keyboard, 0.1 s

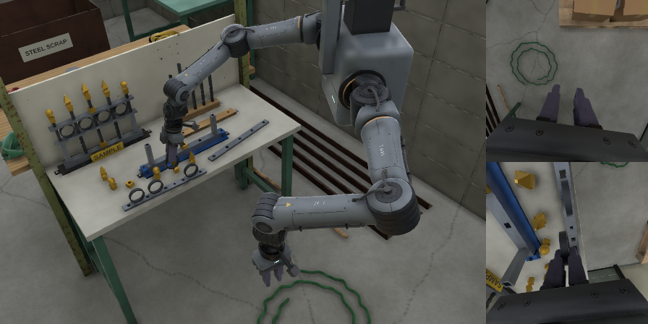R -339 1126 1322, -21 97 -14, 56 0 -83, 12. L 29 1085 731, 0 100 0, -89 0 -45, 26. Base. Camera 1260, -3 66 75, 100 5 0

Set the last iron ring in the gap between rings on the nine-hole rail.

R> f12 s4 x12
